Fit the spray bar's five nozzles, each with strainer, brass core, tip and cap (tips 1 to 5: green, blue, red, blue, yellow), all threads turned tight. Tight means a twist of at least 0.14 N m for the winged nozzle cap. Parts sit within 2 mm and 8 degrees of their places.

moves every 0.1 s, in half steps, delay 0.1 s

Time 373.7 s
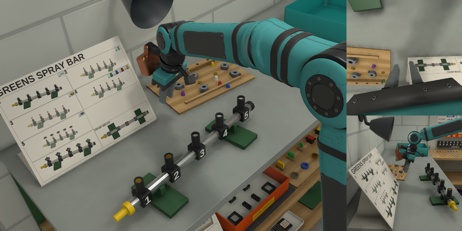C538 R475674496477596517439499421026

R496542656508508507500
R497546642507506505500
R497546622
R498544585503504503500
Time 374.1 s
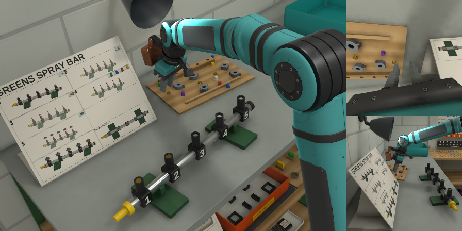C538 R474681521474594521436500423026

R498540554503502503500
R501528526
hold
hold
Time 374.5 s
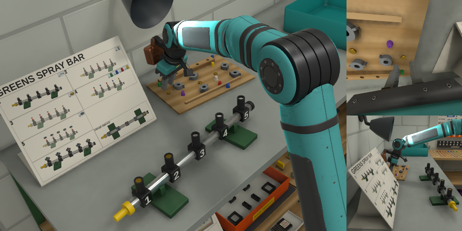C538 R474688532473594523435500424026

hold
R499498498
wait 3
R499496498
R499494498
hold
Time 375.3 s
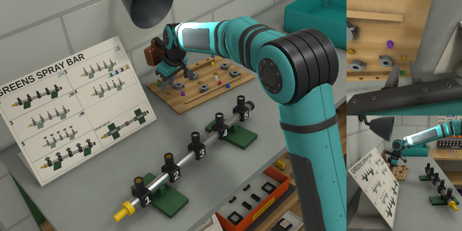C538 R474689533473594523435500424026

hold
hold
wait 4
R499508496
R500518494
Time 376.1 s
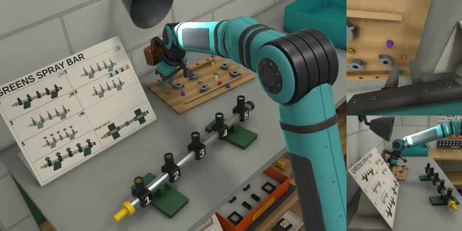C538 R474689533473594523435500424026

R500526494
R499526496
R500518497
hold
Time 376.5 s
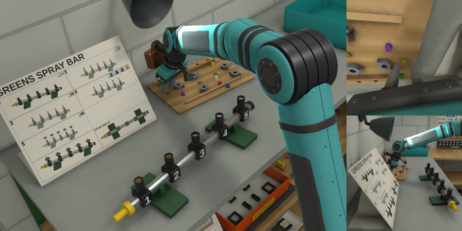C538 R474692532473594523435500424026

hold
R502498499500500500486
hold
hold
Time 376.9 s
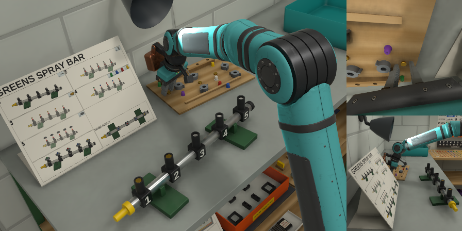C538 R473694532473594523435500424025

hold
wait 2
R500478497
R500460494
R504444480
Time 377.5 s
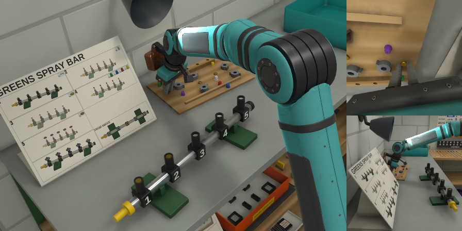C538 R473693532473594523435500424014

R509442461
R517444427
R524448397
R532450369
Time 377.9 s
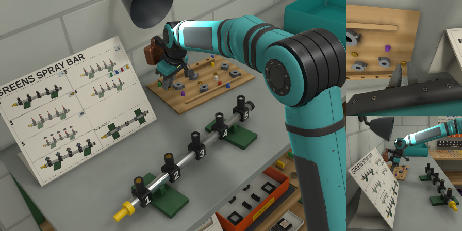C538 R475684525473594523435500424014

R536452355
R538456348
R537458344
R538460343
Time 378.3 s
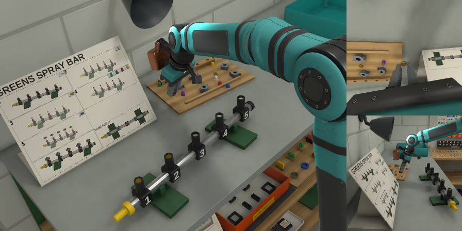C538 R480677503473593523435500424014

R540460341
R540462341
R540462341
R538464343
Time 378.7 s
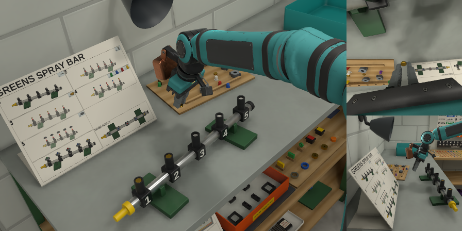C538 R486671478473593523434500424014

R538468345
R536474355
R532482372
R524496402
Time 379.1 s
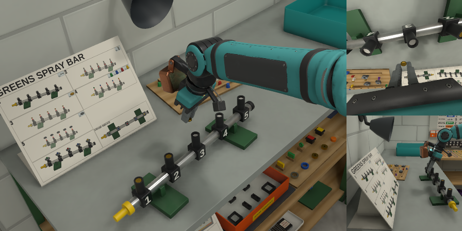C538 R492666454473593523435500424014

R517506435
R510510462
hold
R502502493
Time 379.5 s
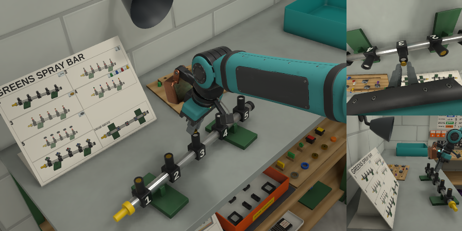C538 R495667443473594523435500424014

R500498497502500499500
R502498499
hold
hold
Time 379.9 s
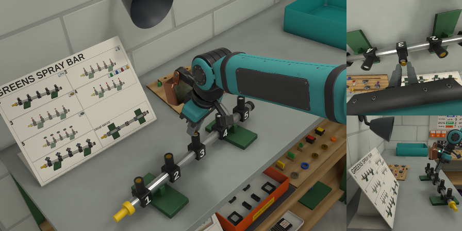C538 R495667443474594523435501424014

hold
hold
hold
R502498499
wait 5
R502500499
R502502499
R502504499
R502504499
R502504499
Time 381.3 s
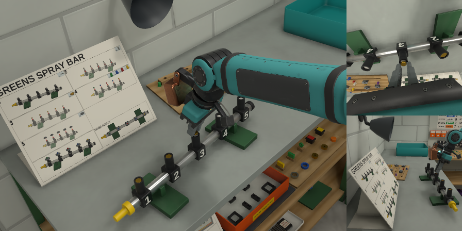C538 R495668443474594524435501424014

hold
R502502499
hold
hold
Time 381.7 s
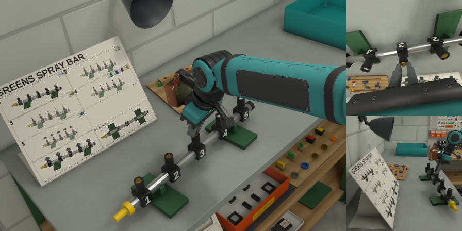C538 R495669443474594524435501424014

hold
hold
R502498499500500500508
hold
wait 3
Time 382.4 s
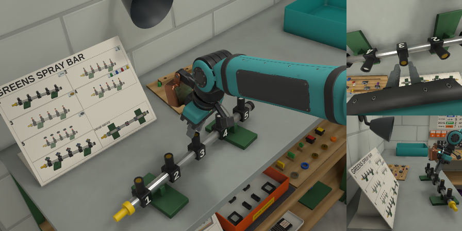C538 R495669443474594523435501424022

hold
R501486504
R502478514
R503480543
R506494574499500498504
R509512611496500495500
